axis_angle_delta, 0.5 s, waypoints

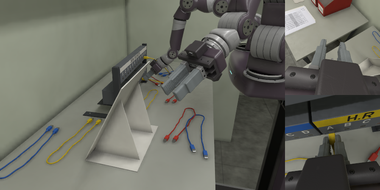R 582 -273 89, 70 0 -71, 0 -100 0, 14. L 319 526 364, 55 64 -53, 76 -65 -1, 29. Base. Camera 263 987 563, 24 -88 -41, -97 -26 -1

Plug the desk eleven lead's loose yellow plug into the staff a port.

right position: 1.5 0.0 0.2; rotation: 0.02 -0.99 0.14 0.2; gripper: 0.0
base: 0.0 0.1 0.0
